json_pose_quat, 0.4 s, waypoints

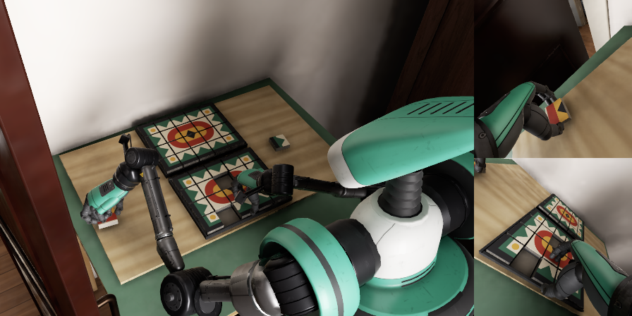R 433 70 54, 2 -1 -100, 100 1 2, 57, tips 15 11 125, 24 82 126, 6 83 125, -10 40 64, -22 40 58. L 578 411 43, 1 1 -100, -14 -99 -2, 45, tips 15 -17 124, 23 -77 125, 6 -77 125, -10 -40 60, -21 -40 55. Base. Camera -202 570 1070, 56 -40 -72, -52 -85 7
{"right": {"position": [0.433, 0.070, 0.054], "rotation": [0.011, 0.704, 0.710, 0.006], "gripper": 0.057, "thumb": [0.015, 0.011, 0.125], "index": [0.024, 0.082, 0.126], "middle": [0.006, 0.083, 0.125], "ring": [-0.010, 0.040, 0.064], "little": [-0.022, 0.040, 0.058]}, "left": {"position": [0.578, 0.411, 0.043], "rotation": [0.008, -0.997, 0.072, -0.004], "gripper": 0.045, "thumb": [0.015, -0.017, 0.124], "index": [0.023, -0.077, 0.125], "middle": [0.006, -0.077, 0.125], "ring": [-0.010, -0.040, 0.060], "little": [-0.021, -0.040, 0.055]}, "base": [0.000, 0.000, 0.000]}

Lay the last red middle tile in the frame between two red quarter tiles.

{"right": {"position": [0.446, 0.052, 0.077], "rotation": [0.011, 0.707, 0.707, 0.006], "thumb": [0.015, 0.010, 0.125], "ring": [-0.010, 0.040, 0.066], "little": [-0.022, 0.040, 0.059]}, "left": {"position": [0.574, 0.386, 0.067], "rotation": [0.007, -0.983, 0.182, -0.005], "gripper": 0.030, "thumb": [0.017, -0.038, 0.120], "index": [0.022, -0.066, 0.123], "middle": [0.006, -0.066, 0.122], "ring": [-0.009, -0.041, 0.058], "little": [-0.021, -0.040, 0.052]}}
